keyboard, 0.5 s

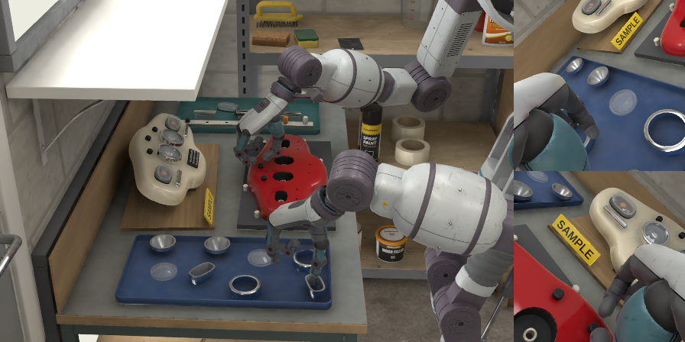R -2 863 1636, 0 100 1, -93 1 -38, 6, tips 24 39 134, 26 77 136, 8 54 93. L 67 856 1205, 0 100 0, 88 0 -48, 41, tips 22 -16 153, 21 -100 155, 8 -54 93. Base. Camera 925, 0 48 88, 100 1 0

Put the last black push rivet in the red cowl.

R> a3 r3 w30 q2 z4 thumb 0 -2 0 index 0 3 0
